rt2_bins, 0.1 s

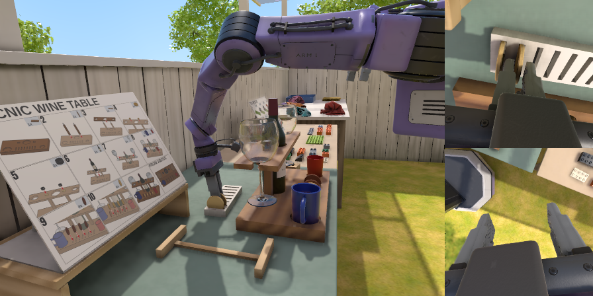R 430 -297 1125, 10 18 -98, 87 -50 -1, 70. L 543 308 813, -15 -9 -98, 53 -85 0, 14. Base. Camera -105 809 1153, 75 -62 -24, -64 -76 -5

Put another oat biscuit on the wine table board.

0 128 128 128 128 128 128 65 128 129 128 128 128 128 226 128 128 128
